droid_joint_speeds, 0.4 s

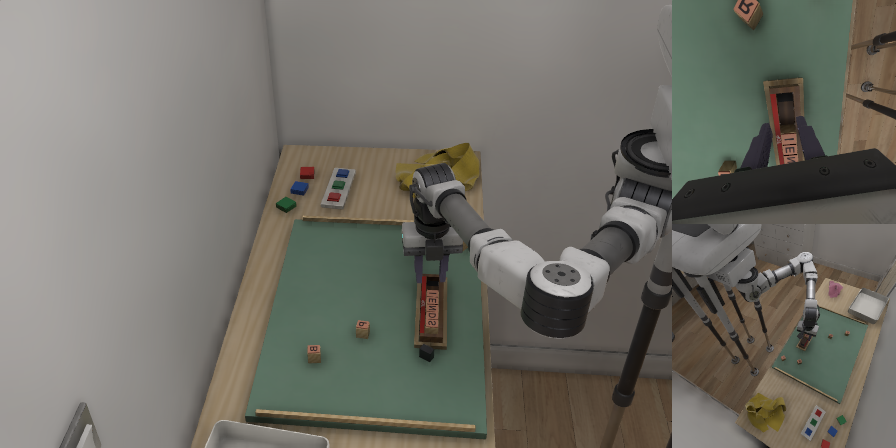R joints -63 97 91 129 85 85 16, 609 -14 933, -1 -1 -100, -99 -13 1, 35. Torso joints 663. Base. Camera 633 1140 1980, 11 -77 -62, -99 -11 -4

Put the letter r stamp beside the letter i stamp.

[0.77, 0.01, 0.05, -0.31, 0.00, -0.02, -1.69, 0.68, 0.004, 0.000, 0.000, 0.000]
